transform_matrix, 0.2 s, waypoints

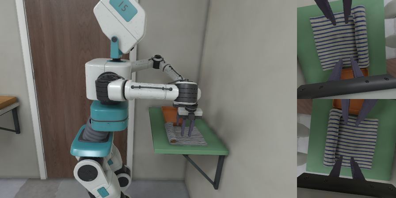R 478 -37 48, 0 13 -99, 100 -8 -1, 31. L 488 113 47, -1 0 -100, -100 7 1, 31. Base. Camera 130 -967 548, 12 95 -29, 99 -10 6
right matrix: 0.077 0.997 0.002 0.478 0.989 -0.077 0.128 -0.037 0.128 -0.008 -0.992 0.048; gripper: 0.031
left matrix: -0.073 -0.997 -0.013 0.488 -0.997 0.073 -0.004 0.113 0.005 0.013 -1.000 0.047; gripper: 0.031
base: 0.000 0.000 0.000

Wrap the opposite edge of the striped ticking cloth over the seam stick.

right matrix: 0.078 0.997 0.003 0.525 0.989 -0.078 0.128 -0.040 0.128 -0.007 -0.992 0.050; gripper: 0.037
left matrix: -0.072 -0.997 -0.011 0.537 -0.997 0.072 -0.003 0.110 0.004 0.011 -1.000 0.049; gripper: 0.037
